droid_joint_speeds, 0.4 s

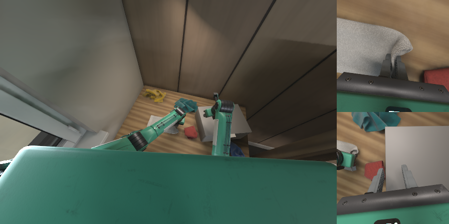R joints 4 -3 4 111 2 -96 -22, 533 -253 1029, 33 7 -94, 30 -95 4, 40. L joints 29 -9 -48 47 12 -76 35, 542 -38 816, 2 8 -100, -13 -99 -8, 10. Torso joints 926. Base. Head 3 58. Camera 122 2 1702, 53 3 -85, 5 -100 0

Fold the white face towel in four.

[0.00, 0.00, 0.00, 0.00, 0.00, 0.00, 0.00, 0.64, 0.00, 0.01, 0.01, 0.00, 0.00, 0.00, 0.00, 0.95, 0.000, 0.000, 0.000, 0.000, 0.00, 0.00]
